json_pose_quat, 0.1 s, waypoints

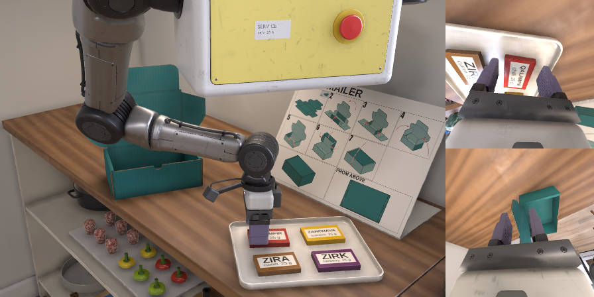R 552 -16 1049, 0 1 -100, -100 2 0, 34. L 136 -21 835, 0 0 -100, 98 -21 0, 72. Base. Camera -707 275 1402, 89 -23 -39, -25 -97 0
{"right": {"position": [0.552, -0.016, 1.049], "rotation": [0.001, -0.700, 0.714, 0.004], "gripper": 0.034}, "left": {"position": [0.136, -0.021, 0.835], "rotation": [0.001, -0.779, -0.627, 0.002], "gripper": 0.072}, "base": [0.000, 0.000, 0.000]}

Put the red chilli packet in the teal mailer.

{"right": {"position": [0.551, -0.015, 1.048]}, "left": {"position": [0.136, -0.021, 0.822], "rotation": [-0.003, -0.778, -0.628, 0.001], "gripper": 0.065}}
